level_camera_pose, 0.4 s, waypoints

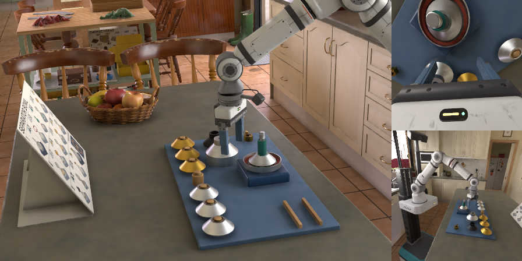R 68 642 1469, 1 100 0, -47 0 -88, 88. Base. Camera 1646, -2 38 93, 100 5 0
R517660617501600500453500412088 B500500500

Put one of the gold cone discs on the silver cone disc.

R493663623500600500454500411088
